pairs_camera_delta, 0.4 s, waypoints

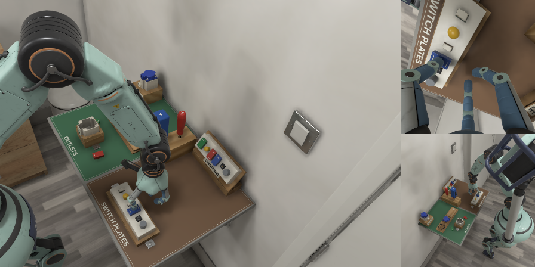R -151 198 1024, -14 66 74, 80 -36 48, 47, tips 0 -60 146, 15 9 147, -15 9 147. Base. Camera 1776, 14 -66 -74

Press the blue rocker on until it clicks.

position x=-2 y=+8 z=+9 rotation rx=+0.1 ry=+0.1 rz=-0.1 grip=+1 thumb thumb_x=+0 thumb_y=+0 thumb_z=+1 index index_x=+1 index_y=+1 index_z=-1 middle middle_x=+0 middle_y=+0 middle_z=+0
